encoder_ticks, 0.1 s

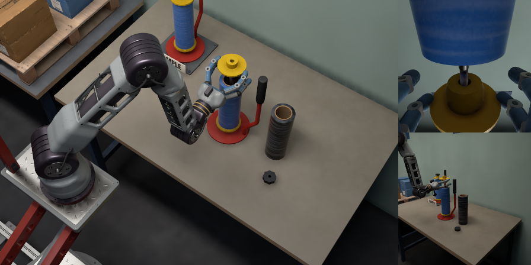R joints 37 40 132 -36 -94 -85, 845 -238 1079, 98 0 19, 0 100 -1, 111, tips 18 -64 147, 18 63 147, -18 51 149, -18 -51 148. Torso joints 415. Camera -79 -814 2403, 43 33 -84, 59 -81 -2
2466,2498,3546,1639,978,1079,111,18,-64,147,18,63,147,-18,51,149,-18,-51,148,415

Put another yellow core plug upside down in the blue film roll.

2466,2531,3538,1638,958,1065,111,18,-64,147,18,64,147,-18,36,149,-18,-35,148,415
